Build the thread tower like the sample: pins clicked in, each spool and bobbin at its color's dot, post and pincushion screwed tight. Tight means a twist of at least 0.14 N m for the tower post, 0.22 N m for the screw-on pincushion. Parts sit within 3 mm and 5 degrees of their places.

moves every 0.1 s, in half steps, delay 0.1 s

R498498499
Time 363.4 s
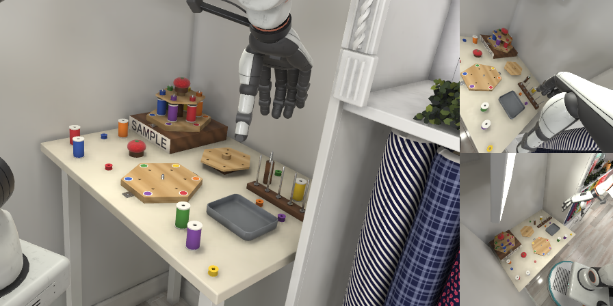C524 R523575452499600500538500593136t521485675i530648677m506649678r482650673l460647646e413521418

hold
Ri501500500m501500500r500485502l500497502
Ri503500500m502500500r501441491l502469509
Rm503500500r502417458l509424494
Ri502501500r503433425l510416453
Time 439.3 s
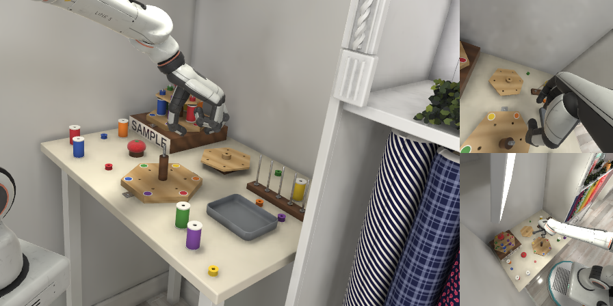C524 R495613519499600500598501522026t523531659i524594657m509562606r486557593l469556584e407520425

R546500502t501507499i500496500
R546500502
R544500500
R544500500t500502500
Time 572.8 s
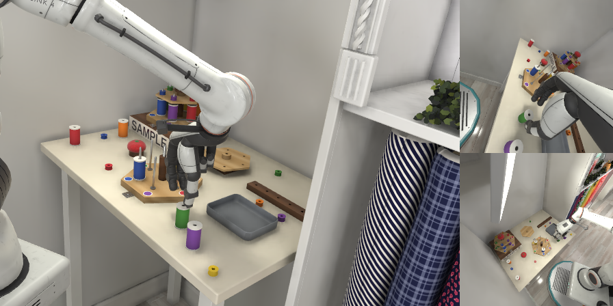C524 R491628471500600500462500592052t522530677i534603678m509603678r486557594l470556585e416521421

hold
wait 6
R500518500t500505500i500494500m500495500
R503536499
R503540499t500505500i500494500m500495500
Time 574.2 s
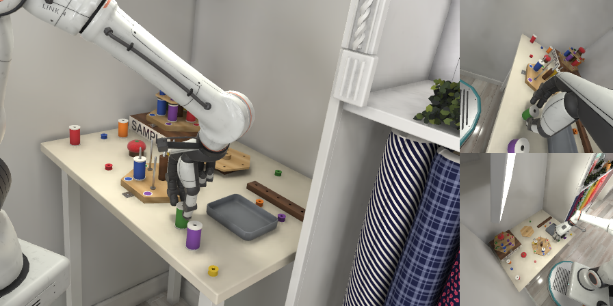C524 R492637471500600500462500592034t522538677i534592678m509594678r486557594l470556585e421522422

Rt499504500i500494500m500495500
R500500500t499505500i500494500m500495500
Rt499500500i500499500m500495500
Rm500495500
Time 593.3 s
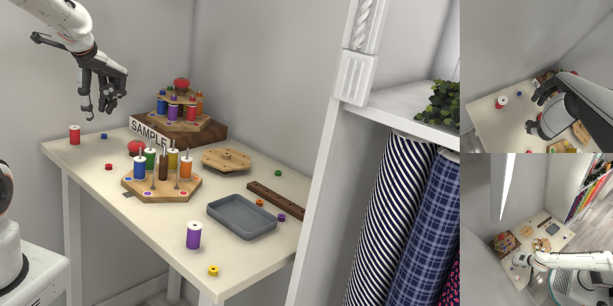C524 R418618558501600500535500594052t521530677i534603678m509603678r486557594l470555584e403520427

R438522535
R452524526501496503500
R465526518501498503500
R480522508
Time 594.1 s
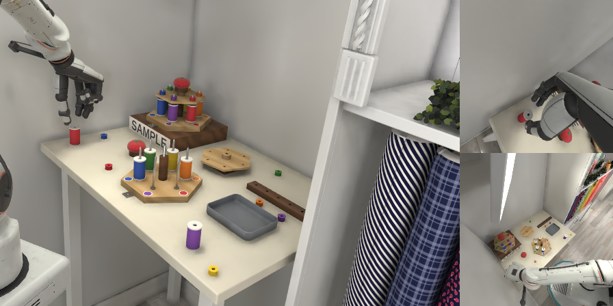C524 R401628567500600500530500595052t521530677i534603678m509603678r486557594l470555584e401522438

hold
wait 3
R503496497
hold
R501498496
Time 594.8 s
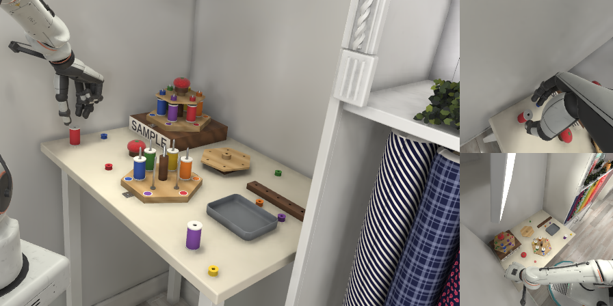C524 R401627567500600500530500595052t521530677i534603678m509603678r486557594l470555584e401522438

hold
hold
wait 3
R499516497t500505500i500494500m500494500
R499532497
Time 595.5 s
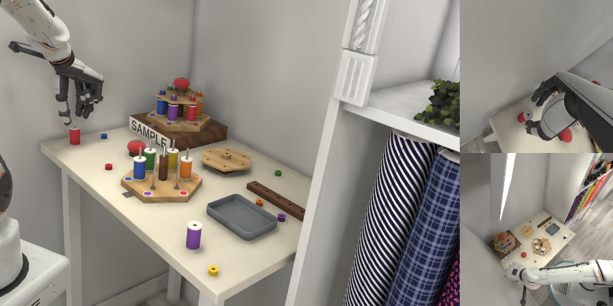C524 R401629567500600500530500595049t521531677i534602678m509602678r486557594l470555584e401522438

R499540497t500505500i500494500m500494500
R501532498t500504500i500494500m500494500
R501524496t500504500i500494500m500494500
R501514496t500504500i500494500m500494500
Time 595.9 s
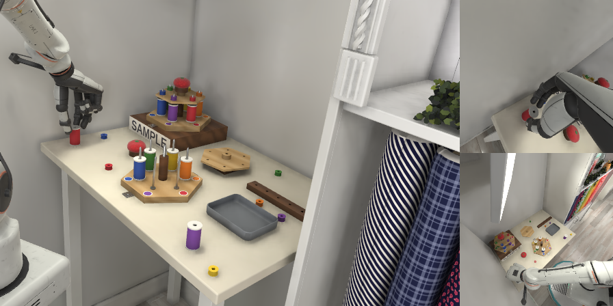C524 R401636567500600500530500595036t521536677i534594678m509594678r486557594l470555584e401523441

R501506498t500504500i500494500m500494500
Rt500505500i500494500m500494500
Rt500505500i500494500m500494500
Rt499500500i500494500m500499500
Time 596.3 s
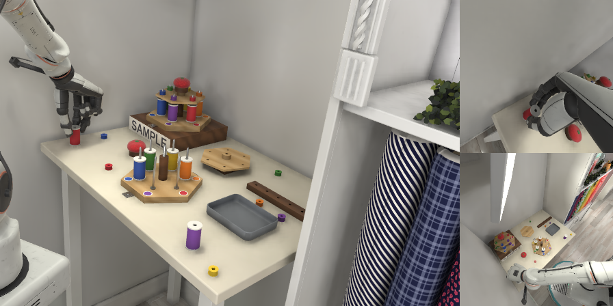C524 R401637567500600500530500595025t522540677i534586679m509587679r486557594l470555584e401523442

Rt500505499i499498499m500497499r500500499
Rt501512497i499497498m500495497r500500496l500501497
Rt502516496i499496498m499493497l501501496
Rt501512497m499495497r500500496l501501496
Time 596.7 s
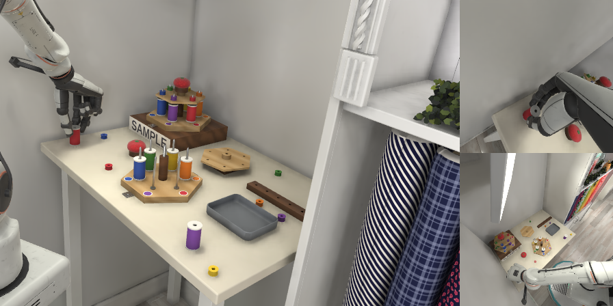C524 R401638567500600500530500595023t521542677i534585678m509586678r486557591l470556582e401523442

R503496497r500500496l501501496
R509486490500502500500r500500496
R520474483500506500500m500494498r500501496l500501497
R539466471500516500500r500501496l500501497
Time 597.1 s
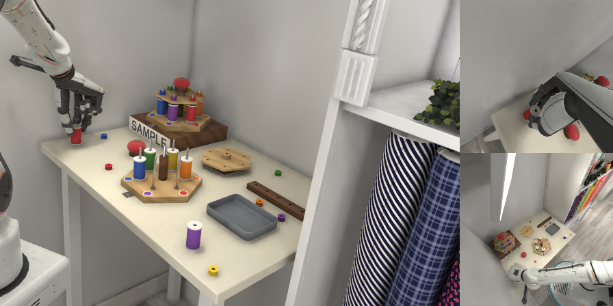C524 R403635565500600500532500595023t521542677i534585678m509586678r486557586l470557577e401523439

R556464457500528500500
R567462448500536500500i499494498r499501496l500501497
R570464445500538500500t502513497m500493497l500501497
R574464446498538499500t502515496i499493498m500492497r500501497
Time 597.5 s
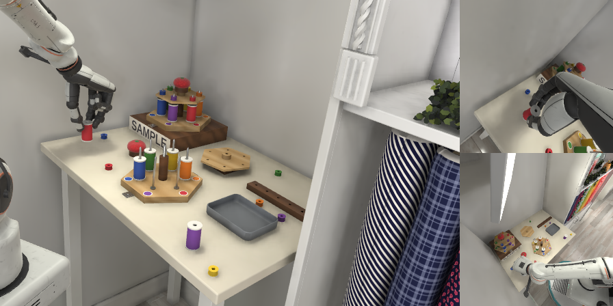C524 R416627556499600501554499584023t521542677i534585678m509586678r486559581l469559573e402521429

R574464446498538499500r500502498l500501499
R572466448498538499500
R572466446497538497500r499502499
R575466444497538497500
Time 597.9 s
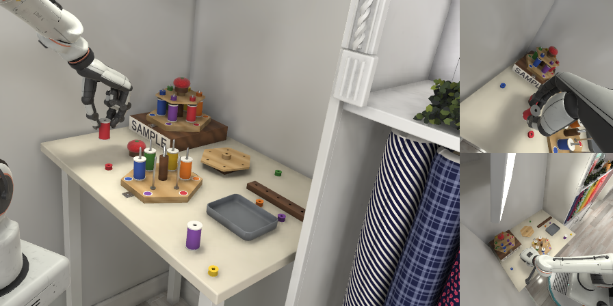C524 R430621546499600501573500568022t522542676i534585678m509586678r486560580l469560572e403520422

R572466446498538499500
R572466446498538499500
R572466448496538499500
R574466446497538497500
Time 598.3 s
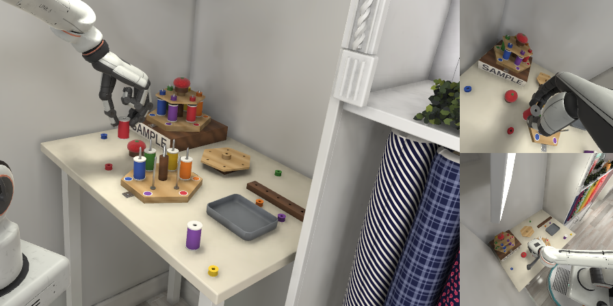C524 R448612533499600501591501542022t522542676i534585678m509586678r485561579l469560572e402520415

R574464446499538497500
R574464446498538499500
R574466448496538499500
R572466448497538497500
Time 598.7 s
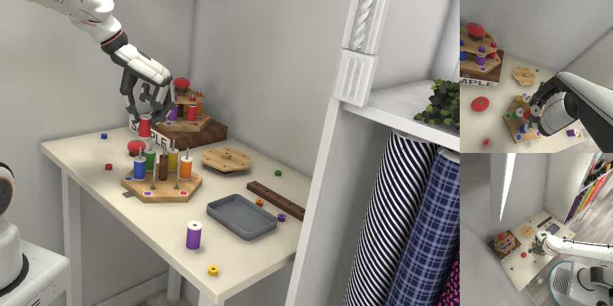C524 R462606523499600501598501518022t522542676i534585678m509586678r485561579l469560572e401520413

R572468448497538497500
R569472451498534499500
R565480454498528499500
R553494458496516499500
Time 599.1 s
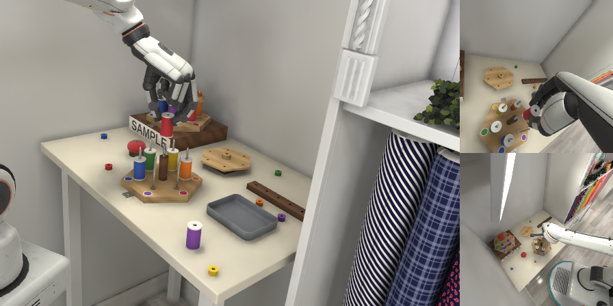C524 R479599511499600501599501490022t522542676i534585678m509586678r485561579l469560572e401520415

R541506469497506497500
R525514483
R511516493
R501510496
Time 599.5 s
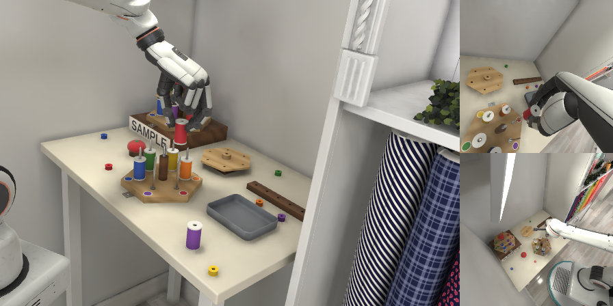C524 R485601506500600500599500487022t522542676i534585678m509586678r485561579l469560572e401520416

R501504498
hold
hold
hold
hold
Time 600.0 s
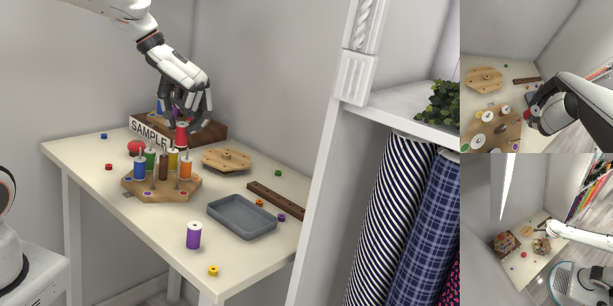C524 R485602506500600500599500487022t522542676i534585678m509586678r485561579l469560572e401520416

R498500499
R497500501
hold
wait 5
R503524499
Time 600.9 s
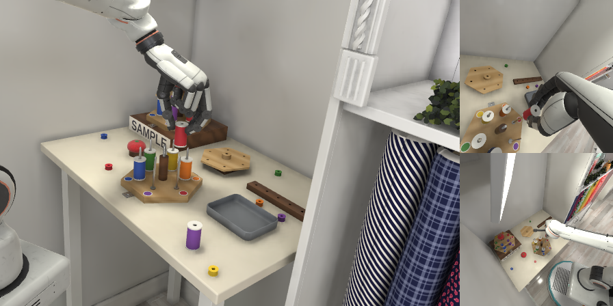C524 R485602506500600500599500487022t522542676i534585678m509586678r485561579l469560572e401520416

R503548499
R502546501
R500532500502500501500
R499536497
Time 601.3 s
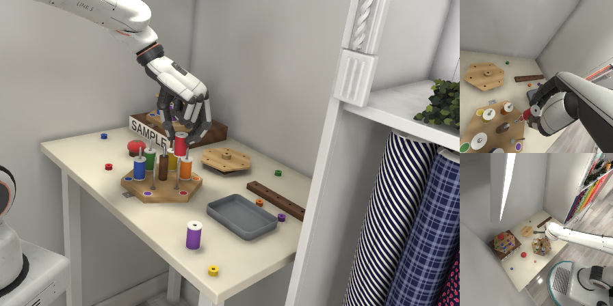C524 R485610507500600500599500487022t522542676i534585678m509586678r485561579l469560572e402520418

R497548497
R496558499
R496564499
R496558499
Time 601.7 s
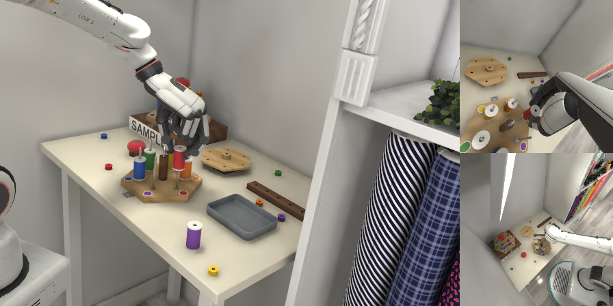C524 R485620506500600500599500487022t522542676i534585678m509586678r485561579l469560572e403520420

R499546497
R499532497
R501522498
hold
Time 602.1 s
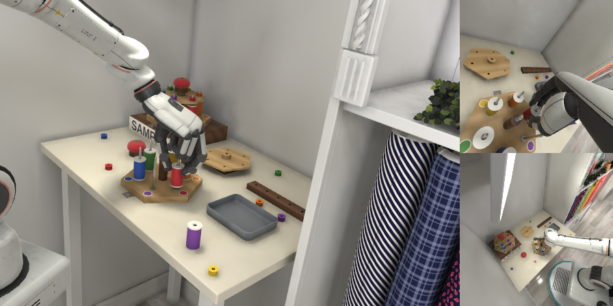C524 R485631506500600500599500487022t522542676i534585678m509586678r485561579l469560572e406520424

R500502500
hold
hold
Rt502511497i499494498m499494498
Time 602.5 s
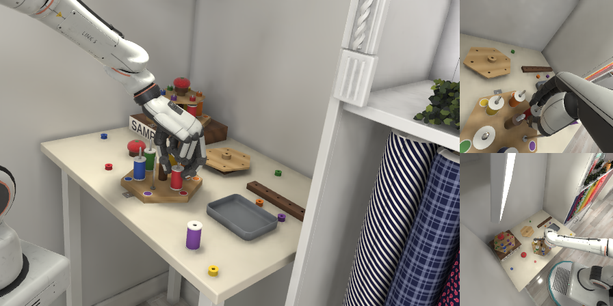C524 R485632506500600500599500487022t522542676i534585678m509586678r485561579l469560572e406520424

R499498497t501504499i500498499m500498499
Rt500499500i500501500m500501500
Rt500499500i500501500
Rt500498500i500502500m500502500
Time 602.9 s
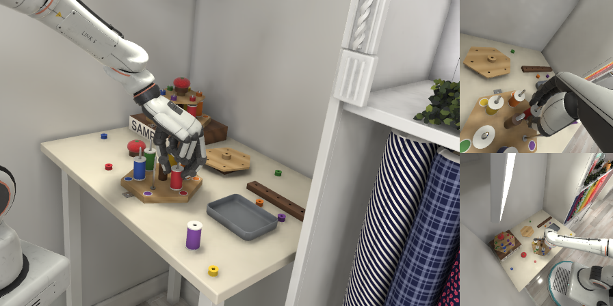C524 R485632506500600500599500487027t522540677i534587678m509588678r485561579l469560572e406520424

Rt500498500i500502500m500502500
Rt500495500i500507500m500507500r500499502l500499502
R500498500t499500500i499504500m500503500l500500504
R500486500t500496500i499508500m500507500r500497508l500498505
R501472498t500491500i500511500m500510500r500498506l502497508
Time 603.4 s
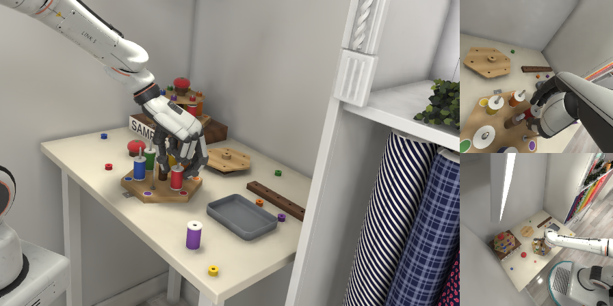C524 R485631506500600500599500487036t521537677i533594678m509594678r486559583l468559576e405520424

R501452496t500492500
R503436490t500496500i500505500r500500503l501500502
R510448463500510500500r500500503l500500502
R519474428500524500500r500500503l500500502
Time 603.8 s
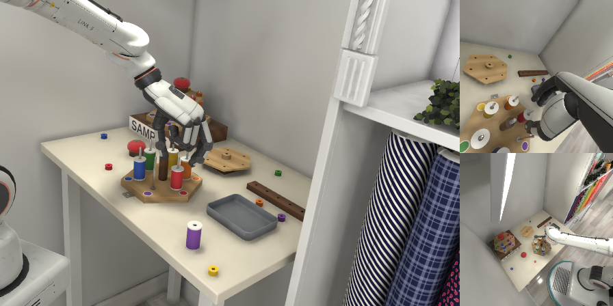C524 R485620505500600501599500487052t521530677i534603678m509603678r486558589l469557581e403520420

R524498407500532500500r500500503l501499503
R525510403497532501500r500500503
R526516401497532501500
R525514403498534499500
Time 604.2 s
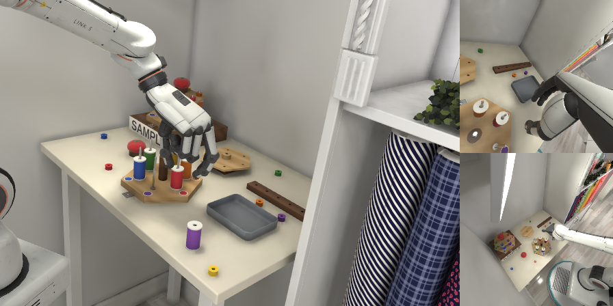C524 R491621483499600501593501462052t521530677i534603678m509603678r486558593l470556585e398520413

R523514402496534499500
R523514409496530499500
R523514417498524499500
R519512428498518499500
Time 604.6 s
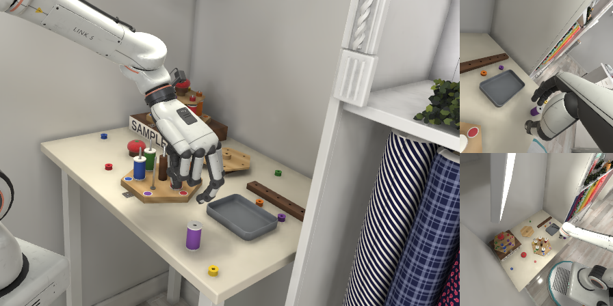C524 R496623465500600501583501444052t521530677i534603678m509603678r486558593l470556585e396521412

R512512443
R510514455
R508516469
R504514482
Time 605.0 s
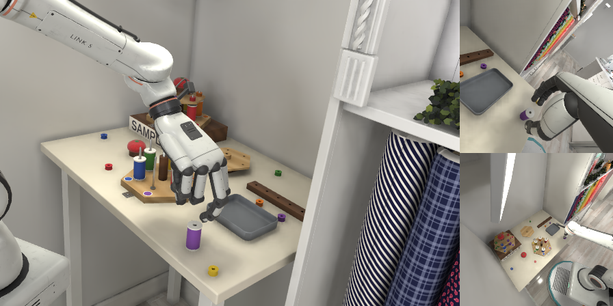C524 R499626453499600501580501440052t521530677i534603678m509603678r486558593l470556585e393521411

R502510494
hold
hold
hold
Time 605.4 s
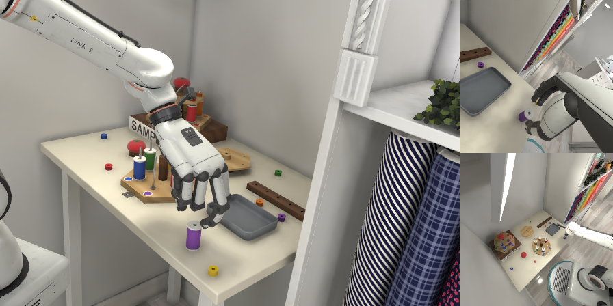C524 R499628452500600500580500440052t521530677i534603678m509603678r486558593l470556585e393521412

hold
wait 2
R501518498t500505500i500495500m500494500
R503534497
R503538497t500505500i500494500m500494500
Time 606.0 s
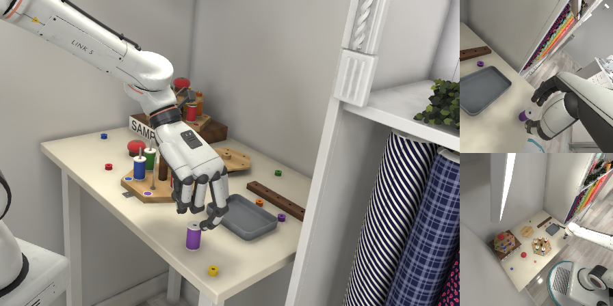C524 R500632452500600500580500440044t521533677i534599678m509598678r486558593l470556585e395521413

R503532499t500504500i500494500m500494500
R498524499t500504500i500494500m500494500
R500516500t500504500i500494500m500494500
R500506500t500504500i500494500m500494500
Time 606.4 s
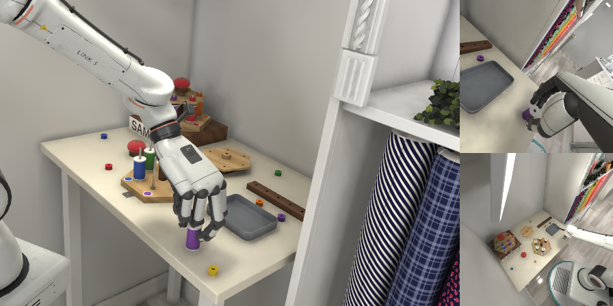C524 R500637452500600500580500440034t522537677i534593678m509592678r486558593l470556585e397520415

R500502500t500504500i500494500m500494500
Rt500505500i500494500m500494500
Rt499500500i500494500m500499499
Rt500504499i500498499m500497498
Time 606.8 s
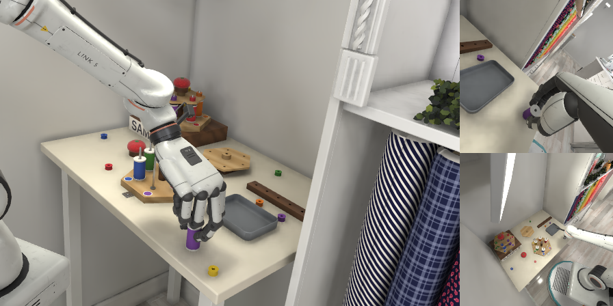C524 R500637452500600500580500440025t521540677i534586679m509586679r486558593l470556585e398520415

Rt501511497i499497498m499495497r500500497l500500497
Rt502516496i499496498m499494498r500500496l501500496
Rt501512497m500495498r500500496
R498498499r500500496l501501496
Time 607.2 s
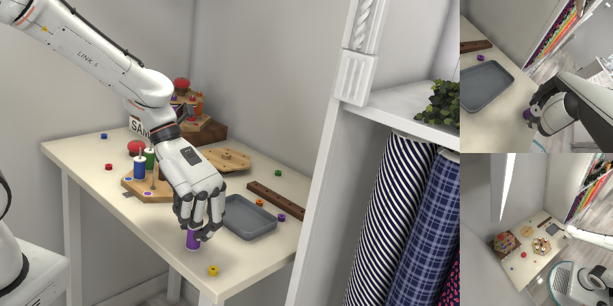C524 R500638452500600500580500440023t522542676i534586678m509586678r486557589l470556581e398520415

R496488507500504500500m500494498r500501496
R491474516500506500500i499494498r500501496l501501497
R481462532500514500500t501512497r500501496l500501497
R472456548500522500500t501514497i499493498m499493497r500501496l500501497
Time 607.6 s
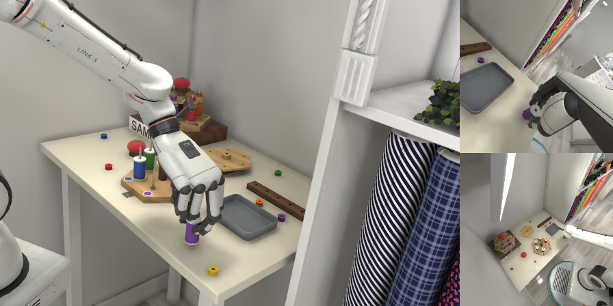C524 R498634454500600500577500437023t522542676i534586678m509586678r486558585l470557577e397520415

R465450562499528502500t501515496m499492497r500501496l500501497
R463448570499530502500l500501497
R459446575499532502500r499502498
R459446575501532504500l500501498
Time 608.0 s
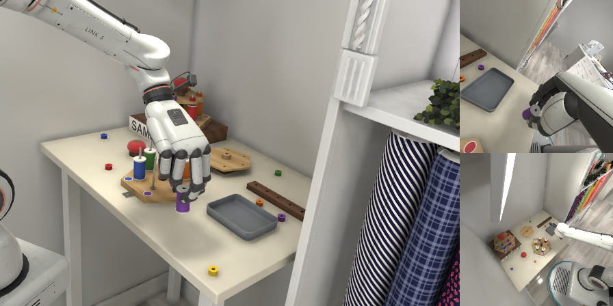C524 R490623468502600500562499422022t522542676i534586678m508586678r486559581l469559573e401520417

R458448577501532504500
R459448575501532503500
R460450571501530503500
R461452569501528503500
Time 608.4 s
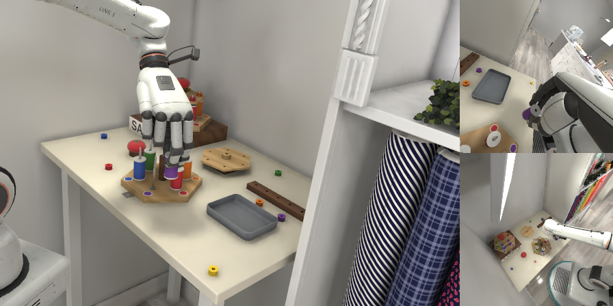C524 R480610486501600500538499408022t522542676i534586678m508586678r486560580l469559572e409521429

R465458562501526503500
R469464555501522503500
R475474544501514503500
R480482536501508503500
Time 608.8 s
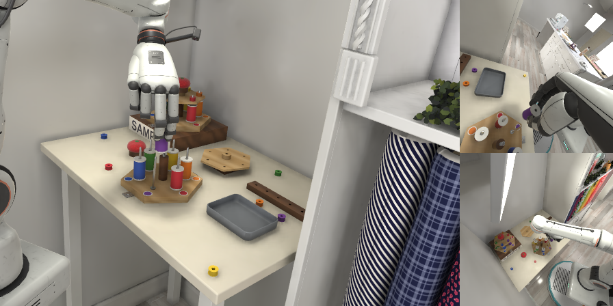C524 R473602498501600499523499403022t522542676i534586678m508586678r486560580l469559572e412523438

R487494521
R492504512
hold
hold
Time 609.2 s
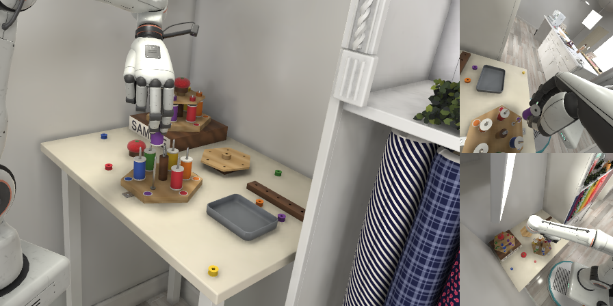C524 R470602502500600500522500402022t522542676i534586678m508586678r486560580l469559572e413523440

hold
hold
hold
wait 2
R500528500499500502500i498492497m500493497r500501499
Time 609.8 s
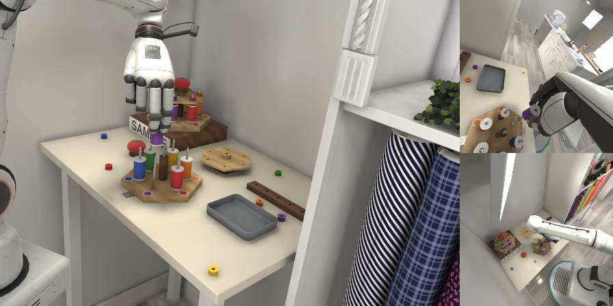C524 R470602502500600500522500402022t522542676i534586678m508586678r486560580l469559572e413523440

R501552503499500504500
R501550503
R500532500500500500500
R497536497
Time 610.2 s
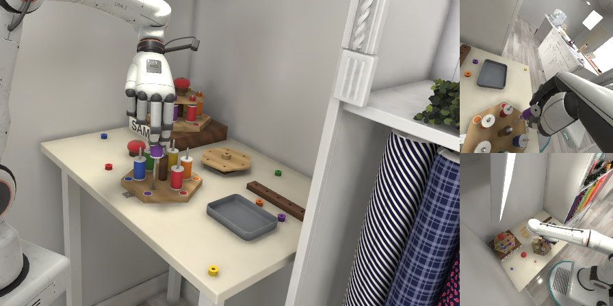C524 R471611503498600499522499402023t522542676i533586678m509586678r486561579l469559572e414524443

R496548501
R496558501
R496560501
R496556499
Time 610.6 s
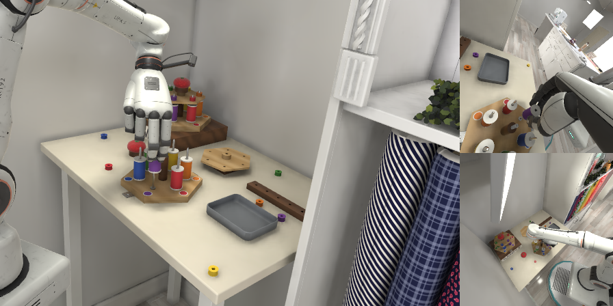C524 R470622503499600498522499402023t522542676i533586678m509586678r486561579l469559572e415525445

R498546499
R498532499
R499520497
R501510498
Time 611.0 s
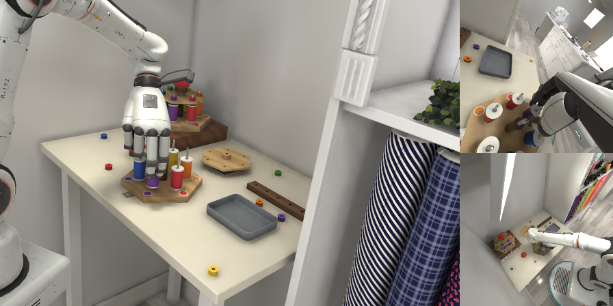C524 R469632503499600499522499402023t522542676i533586678m509586678r486561579l469559572e417527449

hold
hold
hold
R501498498t500507498i499496499m500497499
R501496498t500501500i500499500m500499500
